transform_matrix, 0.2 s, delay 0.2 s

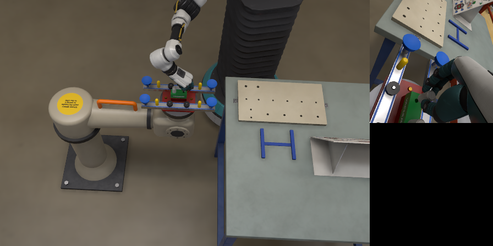R 440 -504 980, 0 0 -100, 42 91 0, 10, tips 15 32 124, 24 57 126, 6 58 125, -10 42 56, -22 41 51. Base. Camera 1438 -709 2524, -46 10 -88, 17 98 2
matrix: -0.910 0.416 -0.003 0.440 0.416 0.910 -0.004 -0.504 0.001 -0.005 -1.000 0.980; gripper: 0.010; thumb: 0.015 0.032 0.124; index: 0.024 0.057 0.126; middle: 0.006 0.058 0.125; ring: -0.010 0.042 0.056; little: -0.022 0.041 0.051
base: 0.000 0.000 0.000

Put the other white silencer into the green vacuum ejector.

matrix: -0.909 0.414 -0.035 0.440 0.416 0.909 -0.037 -0.503 0.016 -0.048 -0.999 0.973; gripper: 0.000; thumb: 0.016 0.046 0.119; index: 0.023 0.049 0.122; middle: 0.006 0.049 0.121; ring: -0.010 0.043 0.056; little: -0.021 0.040 0.051
